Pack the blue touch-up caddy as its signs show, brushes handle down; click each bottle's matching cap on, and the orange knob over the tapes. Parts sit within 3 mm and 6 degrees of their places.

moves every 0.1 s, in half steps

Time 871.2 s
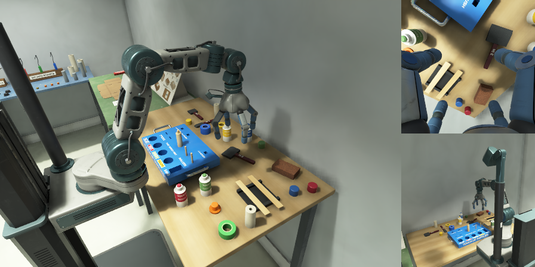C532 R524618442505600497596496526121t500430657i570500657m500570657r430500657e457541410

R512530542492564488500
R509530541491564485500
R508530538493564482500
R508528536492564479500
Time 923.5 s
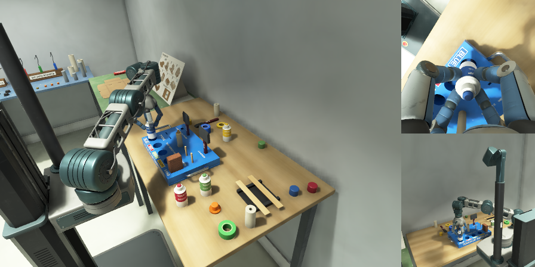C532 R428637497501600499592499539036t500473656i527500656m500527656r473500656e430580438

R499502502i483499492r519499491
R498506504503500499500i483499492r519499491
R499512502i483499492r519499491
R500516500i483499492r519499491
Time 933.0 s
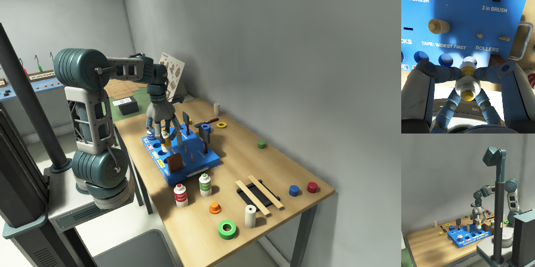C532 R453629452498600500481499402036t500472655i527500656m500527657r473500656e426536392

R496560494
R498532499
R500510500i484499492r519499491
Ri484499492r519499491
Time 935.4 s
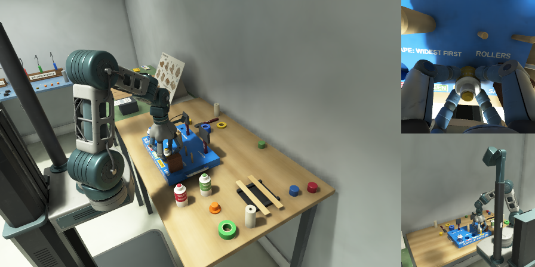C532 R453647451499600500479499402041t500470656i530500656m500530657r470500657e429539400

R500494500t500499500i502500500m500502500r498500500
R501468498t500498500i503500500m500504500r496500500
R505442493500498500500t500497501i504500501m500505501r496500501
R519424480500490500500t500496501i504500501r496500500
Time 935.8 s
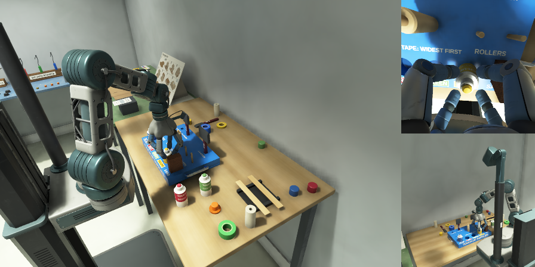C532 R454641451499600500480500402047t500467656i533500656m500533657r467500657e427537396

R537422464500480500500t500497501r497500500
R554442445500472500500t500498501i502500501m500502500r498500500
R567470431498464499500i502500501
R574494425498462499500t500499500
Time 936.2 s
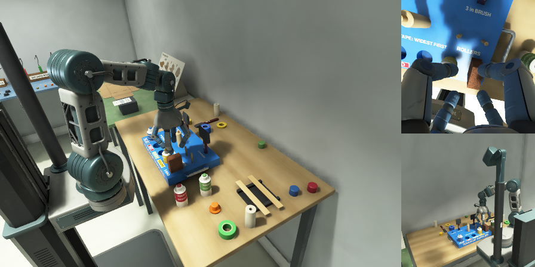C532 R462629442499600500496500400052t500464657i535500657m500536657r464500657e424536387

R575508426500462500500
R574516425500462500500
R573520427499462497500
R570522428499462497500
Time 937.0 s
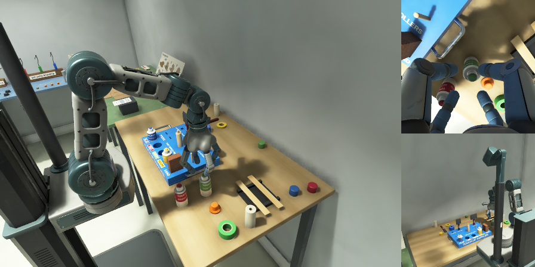C532 R491635412500600500547500412054t500464657i536500657m500536657r464500657e433538385

hold
hold
hold
R500500500
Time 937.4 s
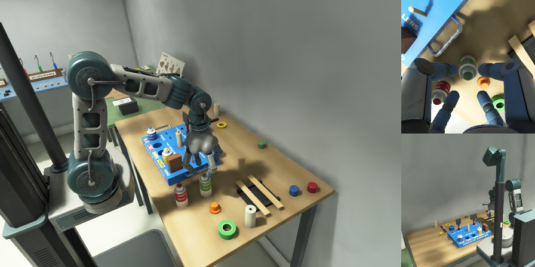C532 R492635412501600500549500413054t500464657i536500657m500536657r464500657e433538385

R500504500
R500522500499500502500
R500542500
R500552500e521518507
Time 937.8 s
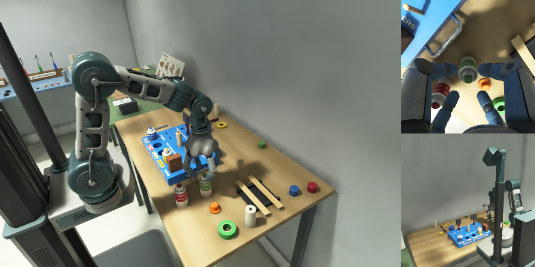C532 R492640412500600500549500413054t500464657i536500657m500536657r464500657e435539386

R500552500
R498542499
R499530502
R500514500
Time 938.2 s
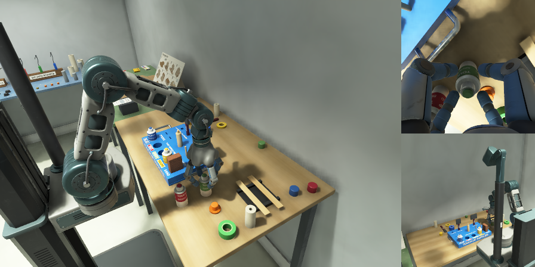C532 R492649411500600500549500413054t500464657i536500657m500536657r464500657e439542388

R500504500
hold
Rt500505500i494500500m500495500r504500500
Rt500511500i488500500m500489500r510500500
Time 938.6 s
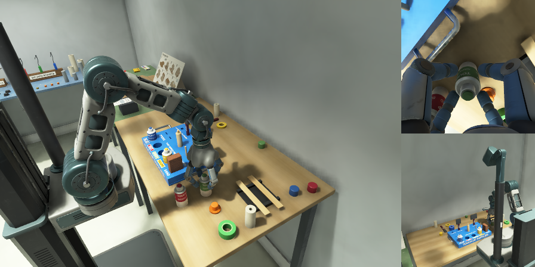C532 R492650411500600500549500413052t500465657i535500658m500536657r465500657e439542388

Rt500511500m500489500r511500500
Rt500502500i496500499m500496499r503500500
Rt500505497i490500495m500490495r509500496
Rt500510495i482500491m500482491r518500492
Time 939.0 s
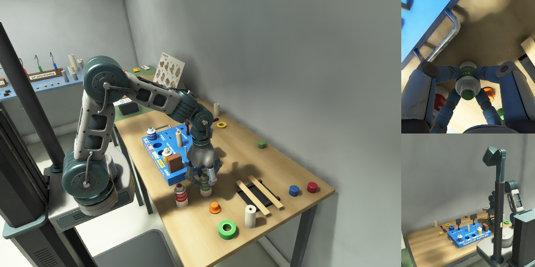C532 R492650411500600500549500413038t500472657i527500657m500529657r471500657e439542388

R500498500t500513494i479500490m500479490r521500490
R500486500
R500472500
R500460500t500511495
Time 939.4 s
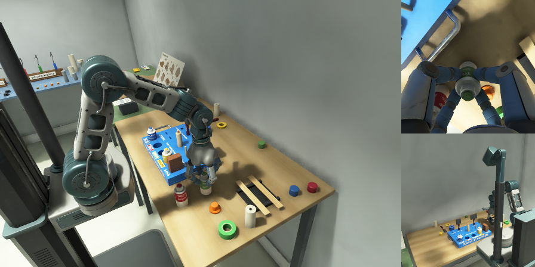C532 R492647411500600500549500413036t500473656i526500657m500528656r472500656e438541387

R500456500
R500470500
R500488500
hold
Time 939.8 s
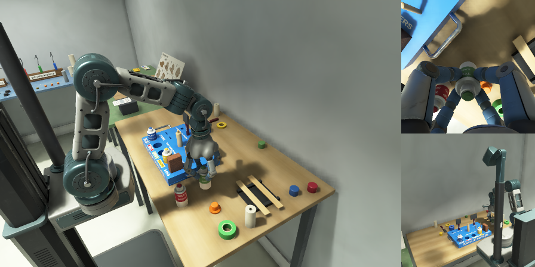C532 R492641411500600500549500413036t500473656i526500657m500528656r472500656e435539386

hold
R498470504
R494440508
R483420519500496500500
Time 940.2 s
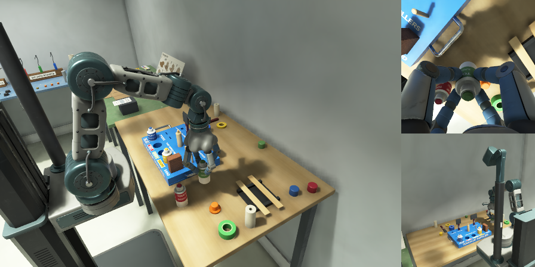C532 R491633413500600500549500413036t500473656i526500657m500528656r472500656e433538385

R471418533500490500500
R458428552497484501500
R446442564497482501500
R441462572499480502500
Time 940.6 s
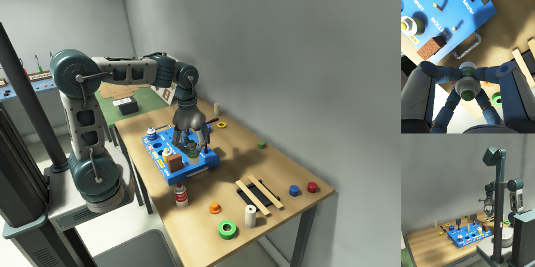C532 R483619422500600499557499418036t500473656i526500657m500528656r472500656e425535384

R435476575499478502500
R434486578499476502500
R433494580499476502500
R434496578500476500500
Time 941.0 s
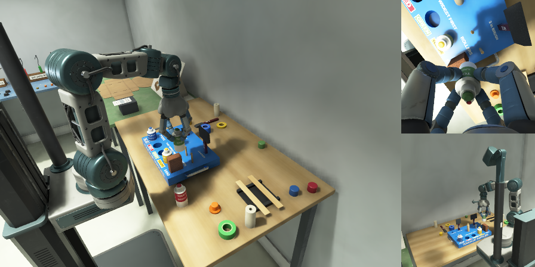C532 R469616438500600498570499429036t500473656i526500657m500528656r472500656e424535385

R434500578500478500500
R434506578499478502500
R436514577499478502500e515506541
R440530574501478503500e512508549
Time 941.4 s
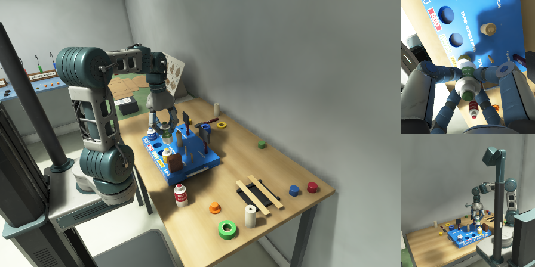C532 R456617455501600497581498441036t500473656i526500657m500528656r472500656e428535392

R443546567502480501500
R456564551500484500500
R470574535500490500500
R484568517502494501500
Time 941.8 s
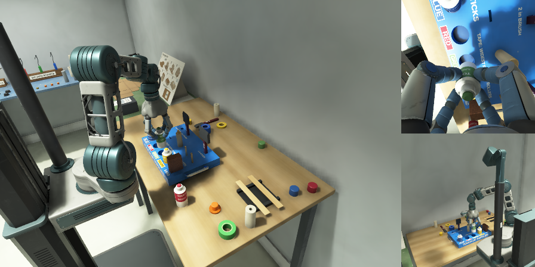C532 R446630466501600497587498451036t500473656i526500657m500528656r472500656e430537403

R495554507
R500530500
R500510500
hold
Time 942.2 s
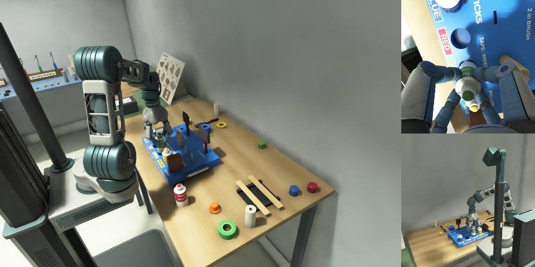C532 R445637467501600498588498452036t500473656i526500657m500528656r472500656e431538406

hold
R501502498
R501506498499500502500
R500510500
R500514500
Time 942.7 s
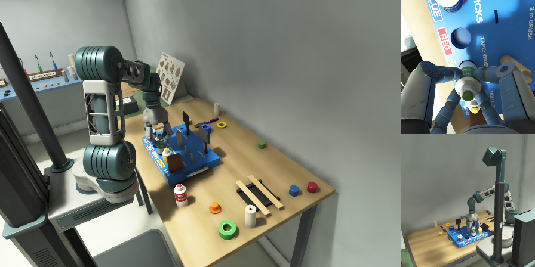C532 R445639467500600498588499452036t500473656i526500657m500528656r472500656e431538407

R500524500
R500534500
R500534500i481500491r520500490
R500528500
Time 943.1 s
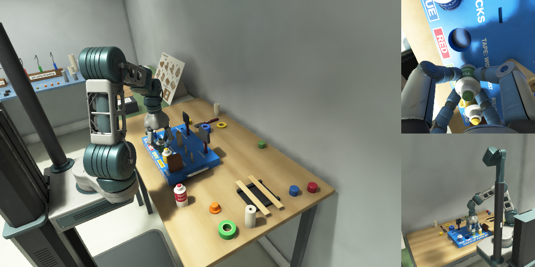C532 R445644467500600497588499452036t500473656i526500657m500528656r472500656e432539410

R500518500
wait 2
Rt500508497i486500494m500485494r516500493
Rt500503499i495500498m500495498r505500498
Rt500499500i501500500m500501500r499500500
Rt500497500i503500500m500503500r497500500
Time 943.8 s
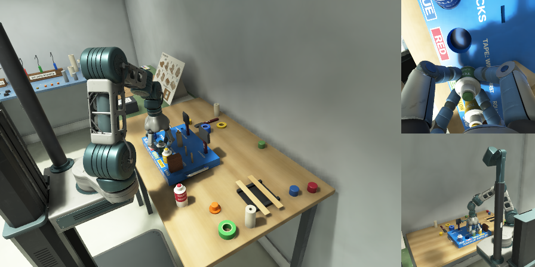C532 R445647467500600498588499452038t500472656i527500657m500529657r471500656e432540411

Rt500496500i504500500m500504500r496500500
hold
hold
Rt500498500i504500500m500502500
R500494500t500496501i505500501m500503501r497500501
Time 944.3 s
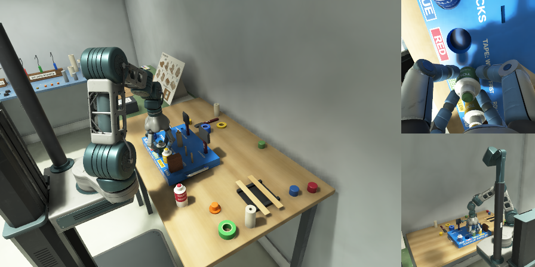C532 R445647467500600498588499452046t500468656i532500657m500533657r467500656e432540412

R500470500
R502442494500502500500t500497501m500503501
R511432470500510500500i502500500m500502500
R523440442500518500500r499500500
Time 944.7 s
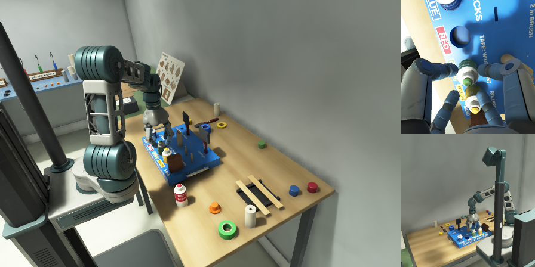C532 R446637465500600498586499450053t500464657i536500658m500536658r465500657e431538404

R532460416500526500500
R537478403500530500500
R538490397500532500500
R539494395501532498500
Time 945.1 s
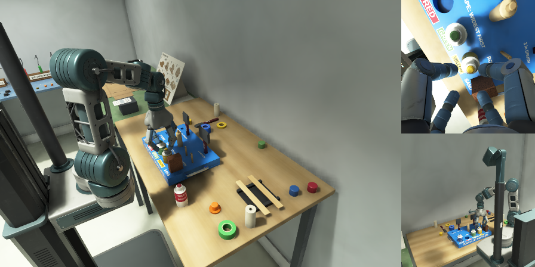C532 R452631448500600499576500435054t500464657i536500657m500536657r464500657e424535388

R540494395501532498500
R540496397500532500500
R540498397499532502500
R540500397498532499500
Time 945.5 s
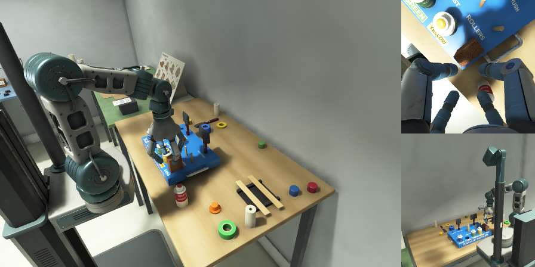C532 R462630423499600500556501417054t500464657i536500657m500536657r464500657e415535377

R537504398498532499500
R535512404500530500500
R530522426500522500500
R519528451498514499500
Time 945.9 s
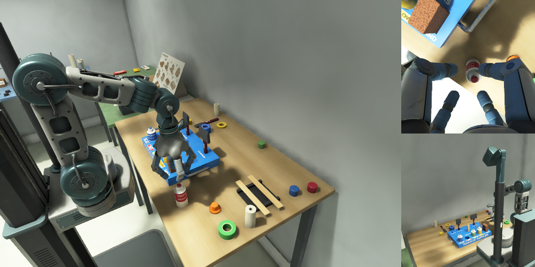C532 R469633403499600501538501407054t500464657i536500657m500537657r464500657e412535375

R509520478498508499500
R503508493
hold
hold
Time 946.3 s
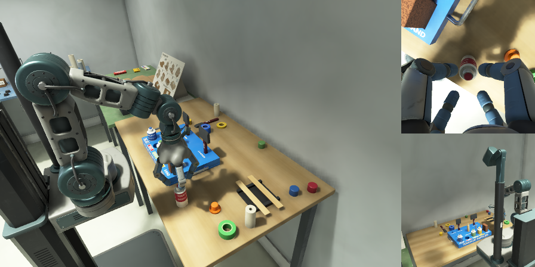C532 R470636400499600500534501406054t500464657i536500657m500537657r464500657e413535376

hold
hold
R500522500
R500542500499500497500
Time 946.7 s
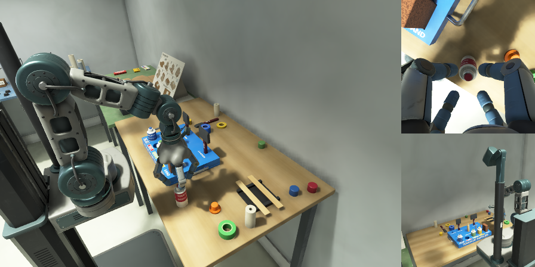C532 R470636400499600500534500406054t500464657i536500657m500537657r464500657e414535376

R500552500
R500550500
R500542500
R500528500
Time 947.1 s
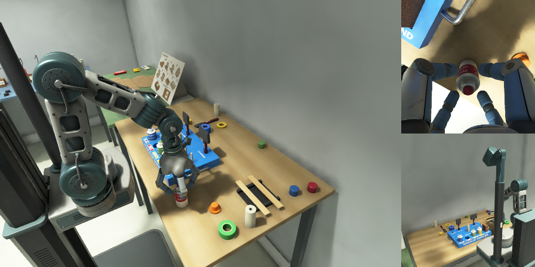C532 R470648400500600500534500406054t500464657i536500657m500537657r464500657e420536379

R498514499
hold
hold
Rt500505500i494500500m500494500r506500500
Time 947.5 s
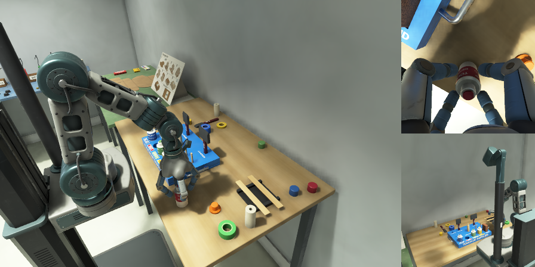C532 R470649400500600500534500406054t500464657i536500657m500537657r464500657e421536379

Rt500504500i497500500m500497500r503500500
Rt500505499i493500498m500493498r507500498
Rt500504500i496500500m500496500r504500500
Rt500504500i496500500m500496500
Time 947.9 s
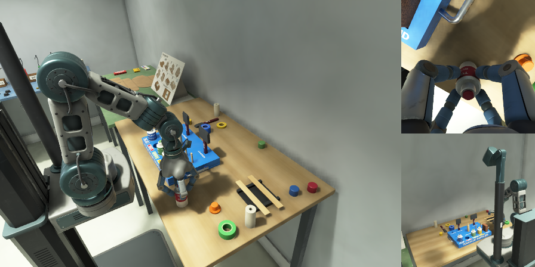C532 R470649400500600500534500406041t500470657i530500657m500530657r470500657e421536379

Rt500503501i497500501m500497501r503500501
Rt500504500i496500500m500501500r504500500
Ri496500498m500495498r505500498
Rt500508496i487500494m500486494r513500494
Rt500513493i479500490m500478490r521500490
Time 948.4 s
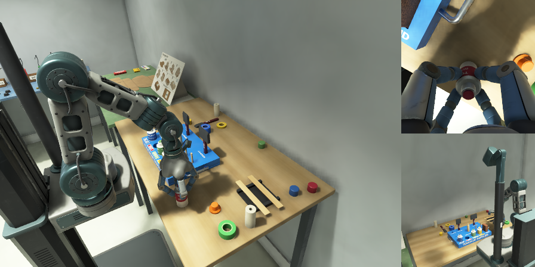C532 R470649400500600500534500406036t500473657i528500657m500528657r472500657e421536379

R500498500t500514493i479500490m500478490r521500490
R502486501t500513494
R502474501
R500462500
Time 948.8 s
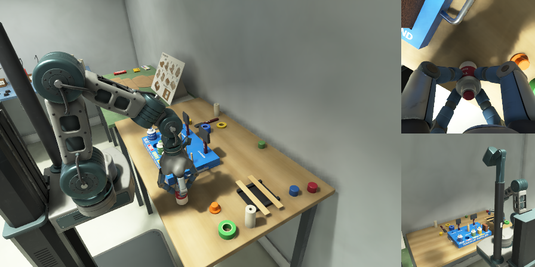C532 R470647400501600500534500406035t500474656i527500656m500528656r473500657e419535379

R498456499t500512495
R498468499
hold
hold
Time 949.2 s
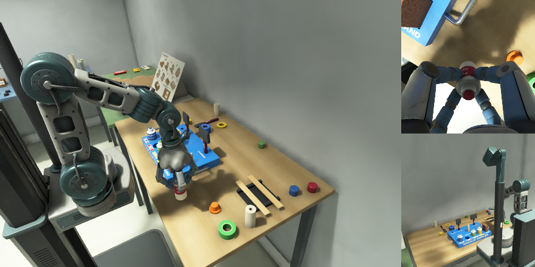C532 R470641400501600500534500406035t500474656i527500656m500528656r473500657e415535377

hold
R498468504500498500500
R497436512500496500500
R488418528500490500500
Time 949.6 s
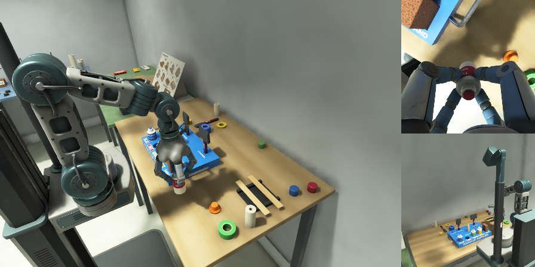C532 R470634401501600500536500407035t500474656i527500656m500528656r473500657e411535375

R481418544500486500500
R474428565500480500500
R468444580499474502500e503500497
R463462591499470502500e519498506
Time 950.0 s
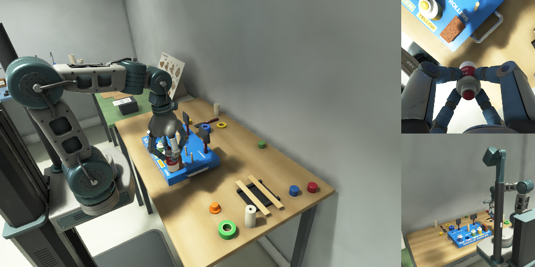C532 R464618416501600500551499414035t500474656i527500656m500528656r473500657e408535372

R458476597499468502500e531498513
R461488601500466500500
R459496600500466500500
R457496599500468500500
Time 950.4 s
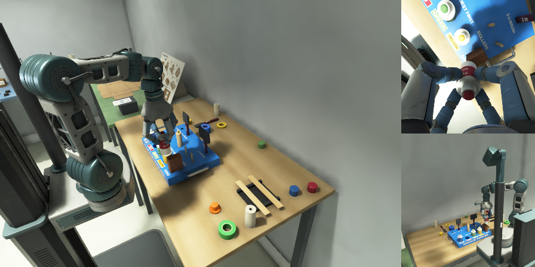C532 R455616437501600499570498429035t500474656i527500656m500528656r473500657e416535376

R459496600501468503500
R459498600501468503500
R460498598500468500500
R460504598500468500500
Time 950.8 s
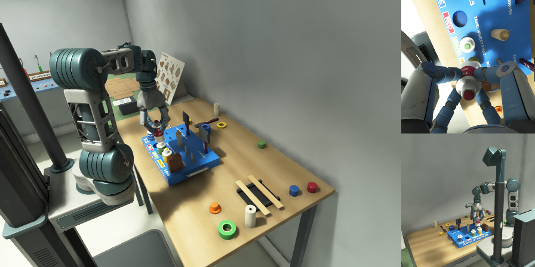C532 R446615458501600498585498447035t500474656i527500656m500528656r473500657e426535389

R458512597500468500500
R461528592500470500500
R466544585502472501500
R473564567502478501500
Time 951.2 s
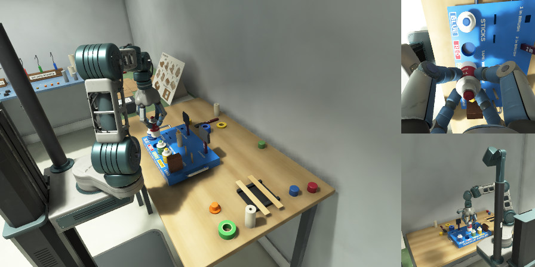C532 R438622477501600498594498467035t500474656i527500656m500528656r473500657e431537407

R482576547502484501500e500520561
R490570524502490501500
R496556509
R502532501
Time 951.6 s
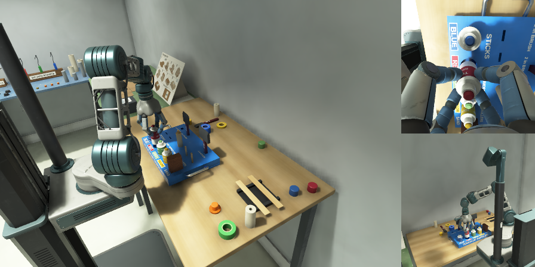C532 R436636482501600498596498473035t500474656i527500656m500528656r473500657e431540418

hold
hold
hold
R500502500
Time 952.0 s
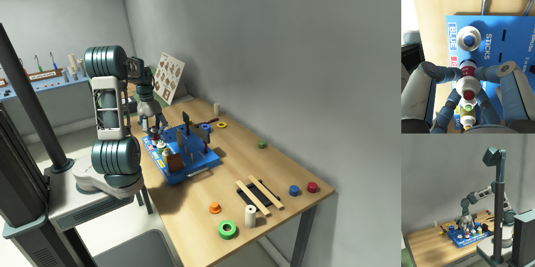C532 R436637482501600499596499472035t500474656i527500656m500528656r473500657e431541418

R500506500
R500512500
R500516500
R500526500i480501490r521501490
